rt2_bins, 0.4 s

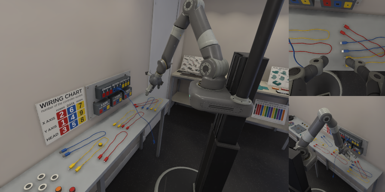R 462 -265 1029, 37 -16 -92, -26 -96 6, 39, tips 0 -32 176, 30 123 158, 0 30 178, -30 125 157. Base. Camera 250 907 1523, 19 -89 -41, -97 -23 6

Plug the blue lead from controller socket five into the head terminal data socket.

0 126 127 129 138 130 128 189 128 128 128 128 128 128 128 128 128 128 128 128 128 128 128
